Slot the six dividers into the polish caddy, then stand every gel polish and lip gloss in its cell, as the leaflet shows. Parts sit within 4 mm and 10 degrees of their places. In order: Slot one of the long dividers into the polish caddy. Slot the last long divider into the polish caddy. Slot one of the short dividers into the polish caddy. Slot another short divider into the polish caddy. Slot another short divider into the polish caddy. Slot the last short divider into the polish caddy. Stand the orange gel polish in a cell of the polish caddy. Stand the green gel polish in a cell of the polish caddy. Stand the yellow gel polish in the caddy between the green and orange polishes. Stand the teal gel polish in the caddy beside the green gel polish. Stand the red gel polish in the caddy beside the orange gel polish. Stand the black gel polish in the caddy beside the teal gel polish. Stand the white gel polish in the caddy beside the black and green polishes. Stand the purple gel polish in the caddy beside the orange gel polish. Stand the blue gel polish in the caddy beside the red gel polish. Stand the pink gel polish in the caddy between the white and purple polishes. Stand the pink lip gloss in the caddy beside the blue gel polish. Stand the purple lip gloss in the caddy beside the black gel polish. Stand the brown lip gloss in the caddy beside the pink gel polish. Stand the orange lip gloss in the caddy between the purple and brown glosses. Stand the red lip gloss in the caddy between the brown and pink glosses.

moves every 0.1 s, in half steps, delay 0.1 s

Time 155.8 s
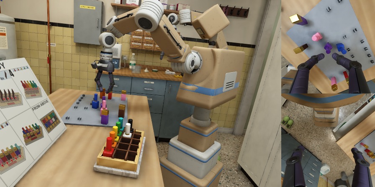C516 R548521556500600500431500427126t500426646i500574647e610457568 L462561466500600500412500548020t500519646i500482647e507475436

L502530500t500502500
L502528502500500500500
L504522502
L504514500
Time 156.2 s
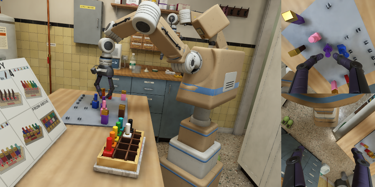C516 R548521556500600500431500427126t500426646i500574647e610457568 L462568466500600500412500548025t500521646i500480647e504479435

L504506500
hold
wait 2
L502498500t500496500i500505500
hold
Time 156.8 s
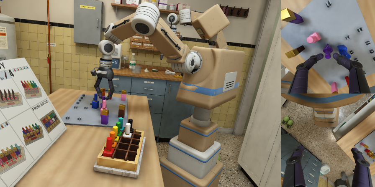C516 R548521556500600500431500427126t500426646i500574647e610457568 L462570466500600500412500548025t500521646i500480647e504479435

L502500500t500496500i500505500
Lt500496500i500506500
Lt500496500i500506500
L504492500t500496500i500506499
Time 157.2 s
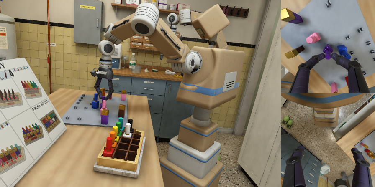C516 R548521556500600500431500427126t500426646i500574647e610457568 L462570466500600500412500548014t500516646i500485647e503480435

L504476500t500497499i500506498
L504458498t500491496i500515493
L506432494t500485493i500523488
L508412486500502500500t500484493i500524488
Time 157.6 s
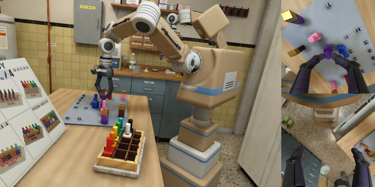C516 R548521556500600500431500427126t500426646i500574647e610457568 L462566466500600500412500548011t500515646i500487647e505478435

L516404466500504500500t500484493i500524488
L523410444500508500500
L529426422500510500500
L533442408500512498500e560466487
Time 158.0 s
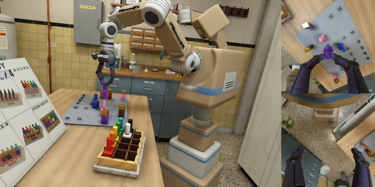C516 R548521556500600500431500427126t500426646i500574647e610457568 L464549459499600500414499551010t500514646i500488646e514469434

L537458400498512498500e558470491
L539464393498514500500e554478487
L539474393498514500500e544488485
L539482391498512500500
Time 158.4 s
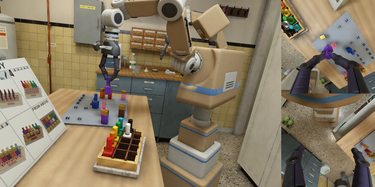C516 R548521556500600500431500427126t500426646i500574647e610458568 L471539439500600501419499558010t500514646i500488646e527464430

L541488389498512498500
L541490389498514498500
L539494393498514500500
L539498391496514500500
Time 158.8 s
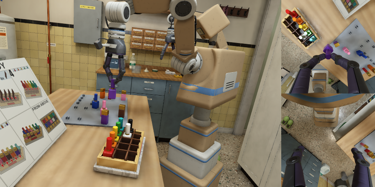C516 R548521556500600500431500427126t500426646i500574647e610458568 L480537415500600501425499566010t500514646i500488646e536463427

L541504389496514500500
L541508389498514500500
L537514394498514500500
L537520396496514500500
